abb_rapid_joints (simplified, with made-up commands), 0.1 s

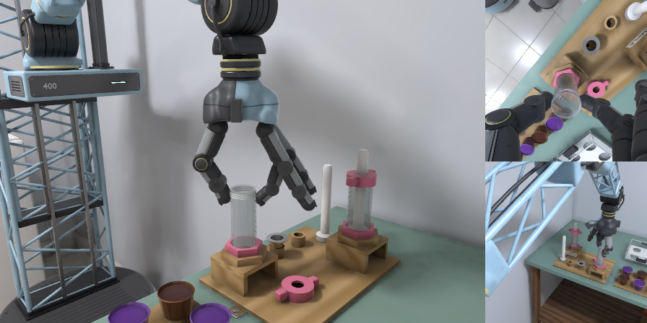R joints 5 59 6 66 -6 55 -38, 912 -27 963, 0 0 -100, 77 64 0, 35, tips 0 -30 175, 30 106 172, 0 28 178, -30 102 174. Torso joints 609. Camera 1332 -430 1164, -70 67 -25, 70 72 -1
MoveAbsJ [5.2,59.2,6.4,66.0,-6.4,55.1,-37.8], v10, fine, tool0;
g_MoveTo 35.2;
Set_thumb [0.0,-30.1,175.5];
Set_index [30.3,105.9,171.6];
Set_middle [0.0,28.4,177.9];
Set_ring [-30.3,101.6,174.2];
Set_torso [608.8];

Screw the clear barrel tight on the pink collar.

MoveAbsJ [2.2,59.1,0.9,65.7,-1.1,55.4,-16.6], v300, fine, tool0;
g_MoveTo 20.2;
Set_thumb [0.0,-14.7,170.1];
Set_index [30.3,105.5,171.8];
Set_middle [0.0,3.7,169.1];
Set_ring [-30.3,107.2,171.3];
